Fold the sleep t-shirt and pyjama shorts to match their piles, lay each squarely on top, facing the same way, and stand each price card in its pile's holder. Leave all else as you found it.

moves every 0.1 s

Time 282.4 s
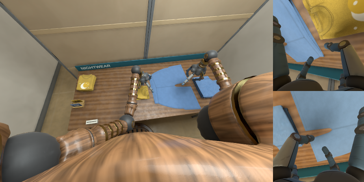C563 R639694388500600500437500578045t500467679i646500657m500532679r354500658e641627284 L523712387538591518420542458061t500540679i646500657m500459679r355500657e481658271

L472490485499508501500m500499500
L468490483499509501500t500502500m500498500
L463492481499509502500
L461493480499509502500t500502500m500498500
L460494479499510501500e483507496
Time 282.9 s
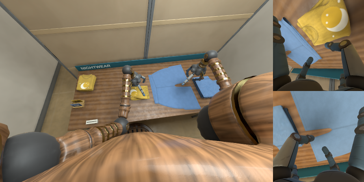C563 R639694388500600500437500578045t500467679i646500657m500532679r354500658e642627284 L504707378538592511412539472066t500543679i646500657m500457679r355500657e472663268

L460495479499510501500t500502500m500498500e484506496
L462497481499509502500e484506496
L464499483499508502500e485505497
L468503484499506501500e485505495
L472507486500504501500e485505493
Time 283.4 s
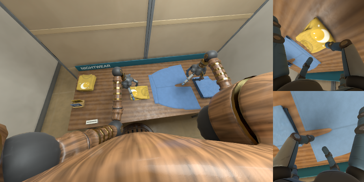C563 R639694389500600500437500578045t500467679i646500657m500532679r354500658e642627284 L485707368537593505408537485069t500545679i646500657m500456679r355500657e461667264

L476509488501503502500
L479509489
L483509491500501501500
L486508493500502501500
L488507494
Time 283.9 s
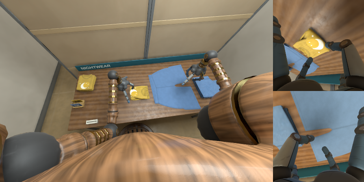C563 R639694389500600500437500578045t500467679i646500657m500532679r354500658e642627284 L476712364534594505407535489070t500545679i646500657m500456679r355500657e453670259

L490506495500501501500
L494503496
hold
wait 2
L499500499
hold
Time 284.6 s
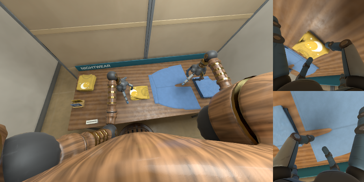C563 R639694389500600500437500578045t500467679i646500657m500532679r354500658e642627284 L474714363534594505407534489070t500545679i646500657m500456679r355500657e451670258

L499500499
hold
L499500499
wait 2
L501501499t500499500
L503502499
L504503499500500501500t500495498i499500501m500506498r501500501
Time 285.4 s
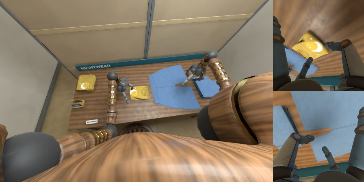C563 R639694389500600500437500578045t500467679i646500657m500532679r354500658e642627284 L474715363534594505407534489069t500544679i646500657m500456679r355500657e451670258

L504503500500500502500t500498500i499500500m500502500r499500500
L505504500500500502500t500495498m500507498r501500501
L506506499500500503500t500489496i496500503m500516494r506500505
L507508499500500503500t500498501i503500497m500502501r501500500
L508509499499500503500t500497500i504500497m500505499r501500501
